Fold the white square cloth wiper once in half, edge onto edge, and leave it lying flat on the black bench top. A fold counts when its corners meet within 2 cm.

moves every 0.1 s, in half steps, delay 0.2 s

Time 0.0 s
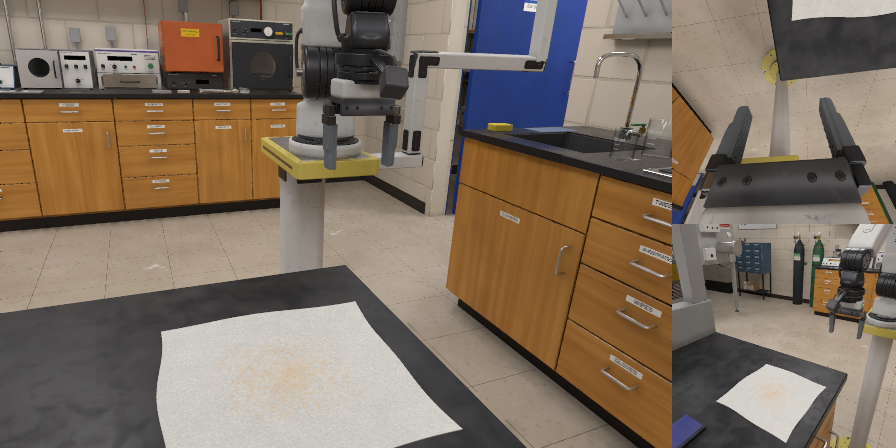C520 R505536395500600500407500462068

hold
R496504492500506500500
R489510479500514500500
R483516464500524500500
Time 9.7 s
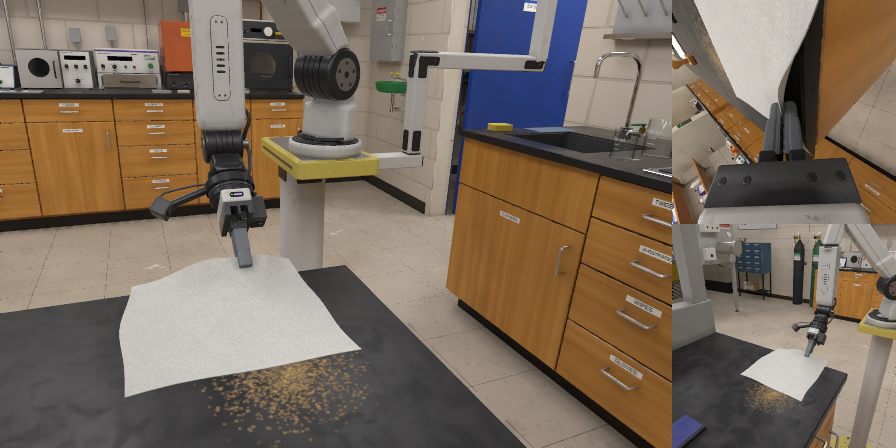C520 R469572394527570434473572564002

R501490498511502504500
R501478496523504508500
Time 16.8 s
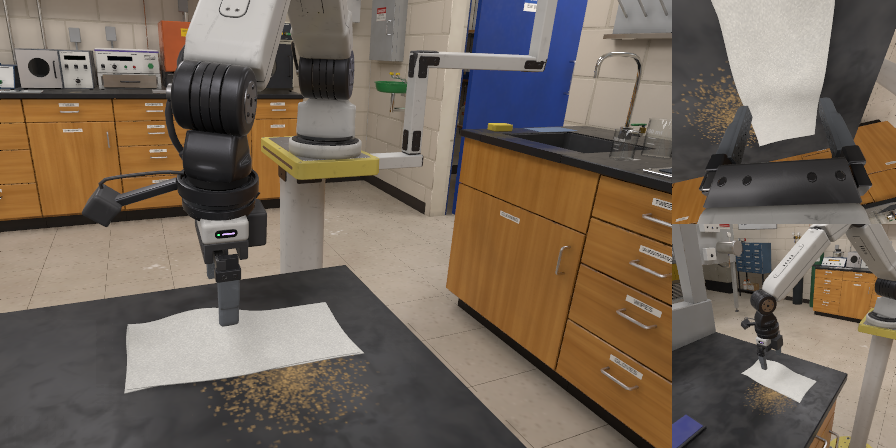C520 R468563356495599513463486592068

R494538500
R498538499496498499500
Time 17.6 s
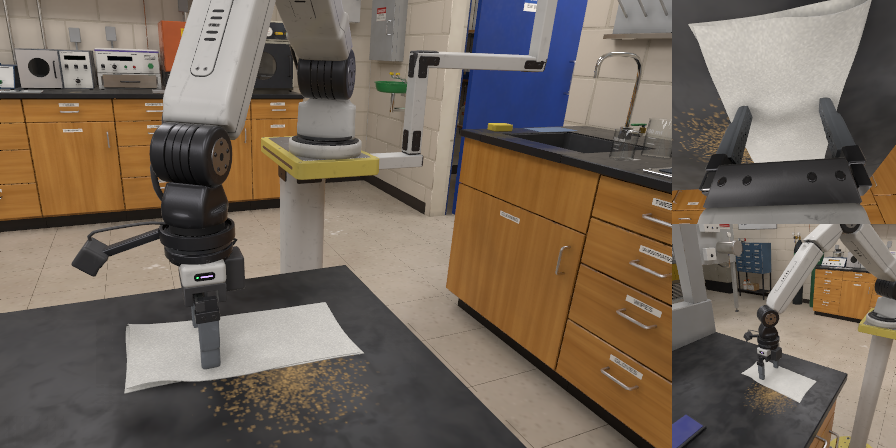C520 R465576356500600500463500593068

R504458500
R510432497
R517416495
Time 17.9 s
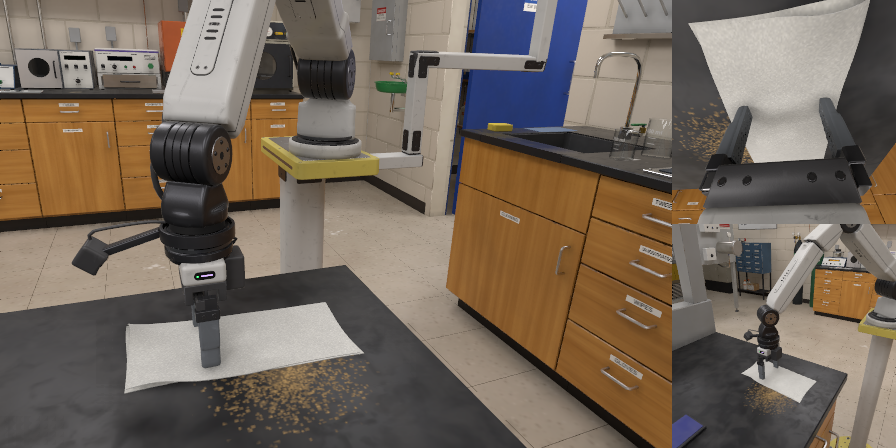C520 R465576356500600500463500593068

R528412493
R536416490
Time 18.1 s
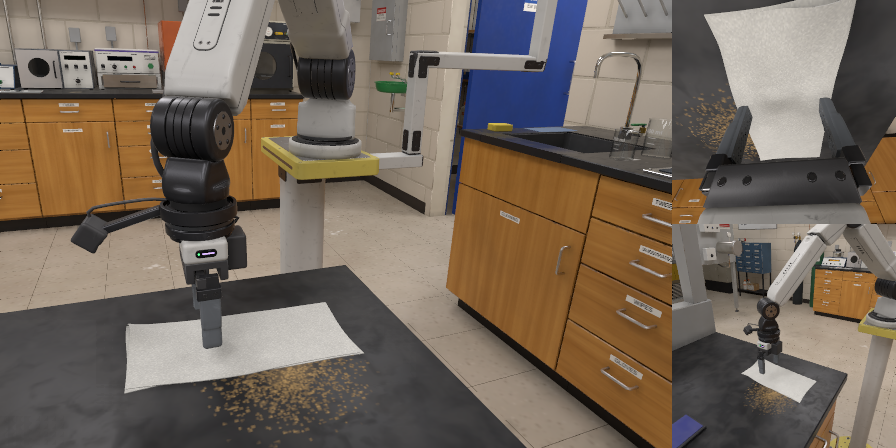C520 R466568356500600500463500593068

R538432489
R535450492
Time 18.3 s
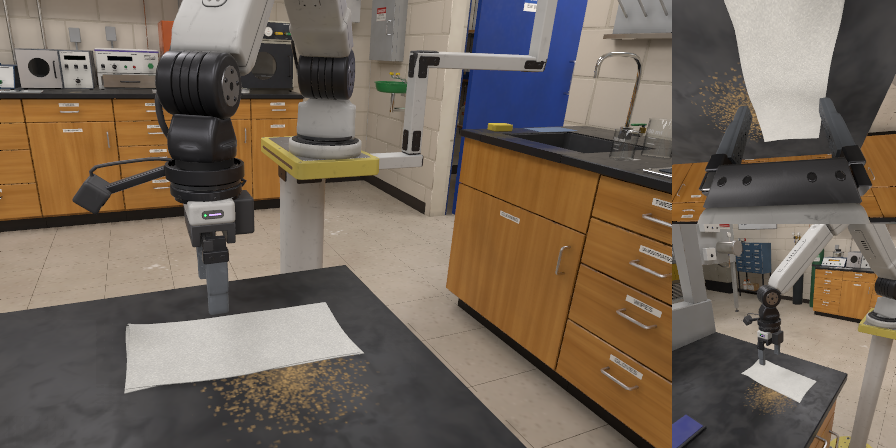C520 R468558355500600500463500593068

R523474496
hold
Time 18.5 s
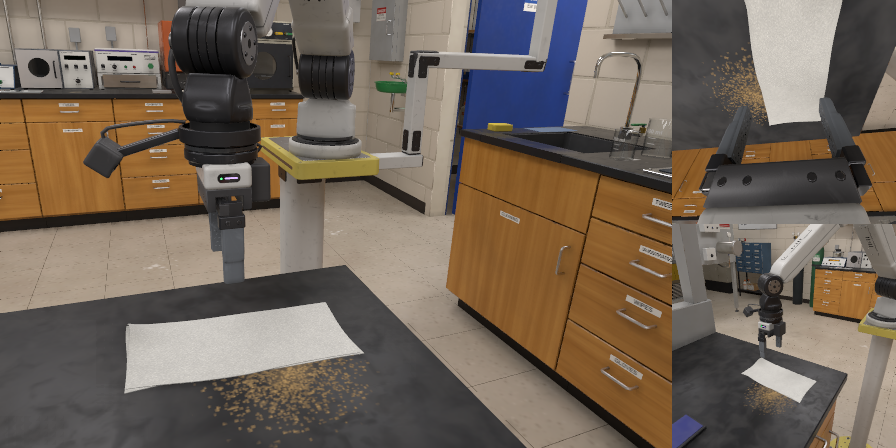C520 R471552354500600500463500593068

hold
hold
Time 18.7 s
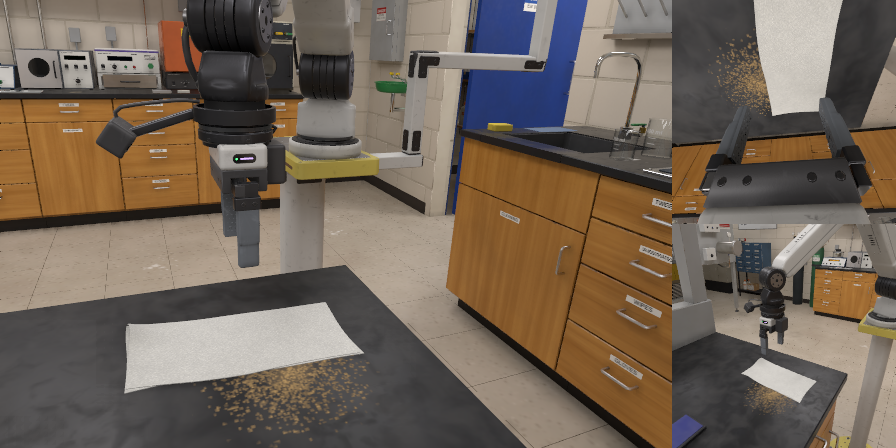C520 R475547353500600500463500593068

hold
hold
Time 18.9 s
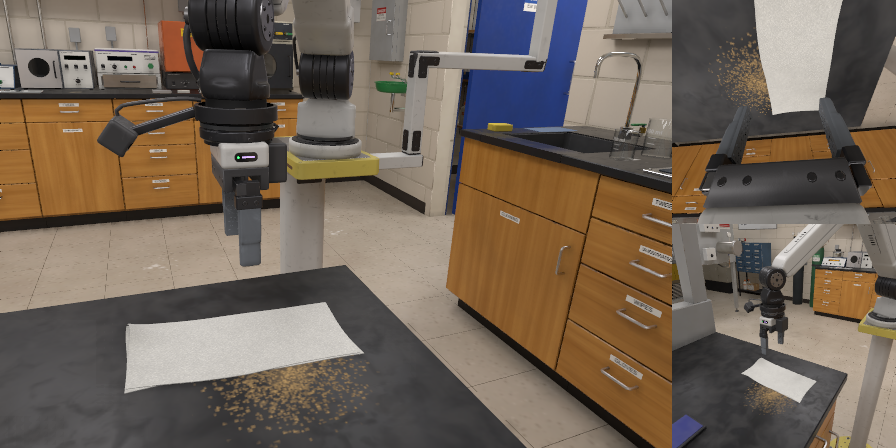C520 R475547353500600500463500593068

hold
hold
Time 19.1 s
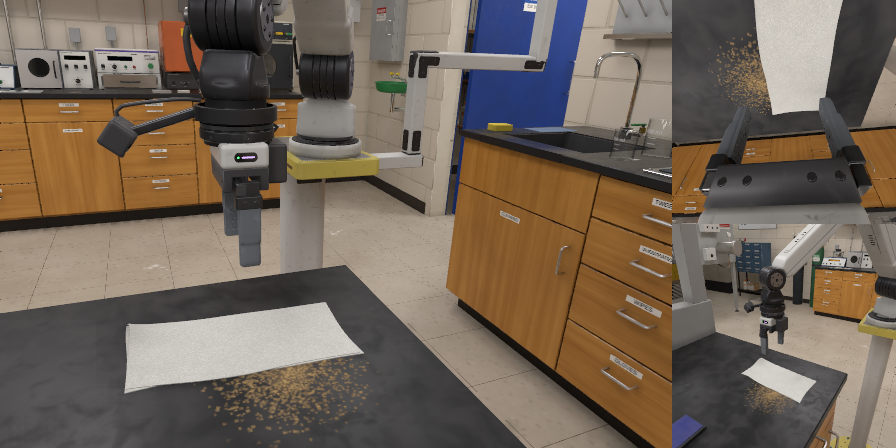C520 R475547353500600500463500593068

hold
hold
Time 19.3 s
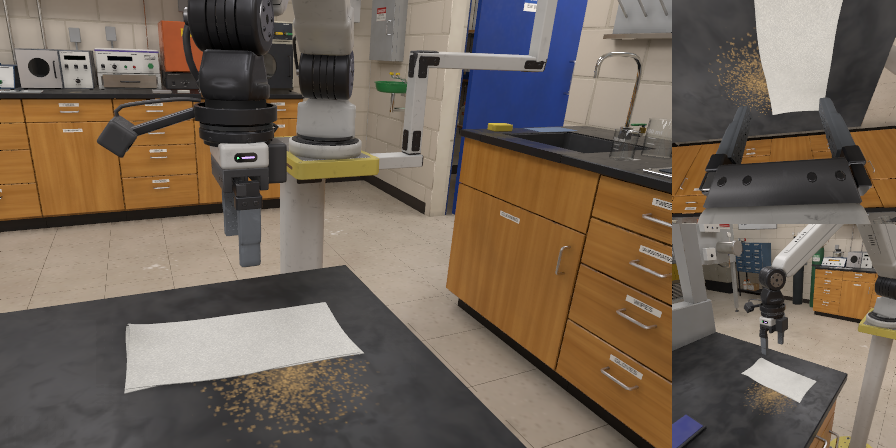C520 R475547353500600500463500593068

hold
hold
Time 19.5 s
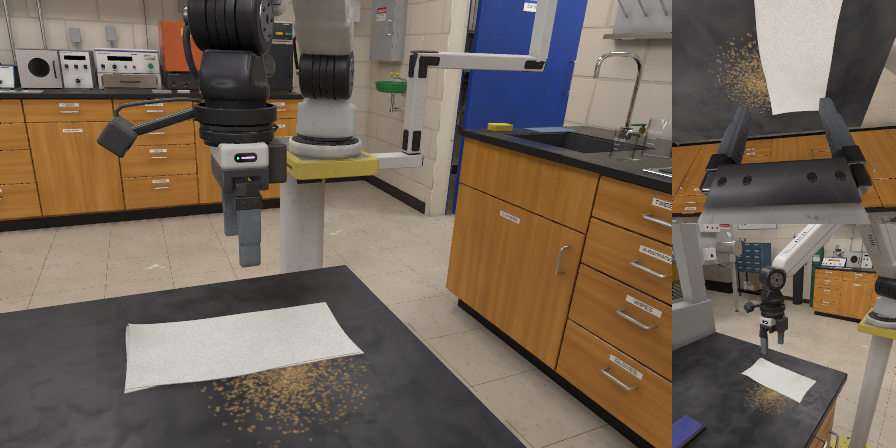C520 R475547353500600500463500593068

done
